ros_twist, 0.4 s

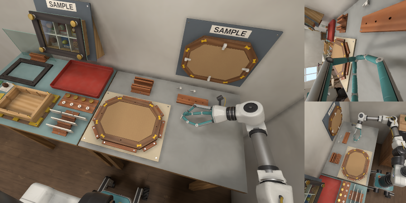R 579 -316 903, 6 82 -57, -34 -52 -78, 5, tips 0 -5 196, 9 3 198, -11 4 199. Base. Camera 186 -238 1583, 53 13 -84, 25 -97 1

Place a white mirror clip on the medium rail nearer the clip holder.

twist: {linear: {x: -0.084, y: 0.134, z: 0.010}, angular: {x: -0.95, y: 1.28, z: -0.71}}
gripper: {position: 0.000}
thumb: {thumb_x: 0.000, thumb_y: -0.002, thumb_z: 0.001}
index: {index_x: 0.000, index_y: 0.000, index_z: 0.000}
middle: {middle_x: 0.002, middle_y: -0.002, middle_z: -0.001}
cmd_vel: {linear: {x: 0.000, y: 0.000}, angular: {z: 0.000}}
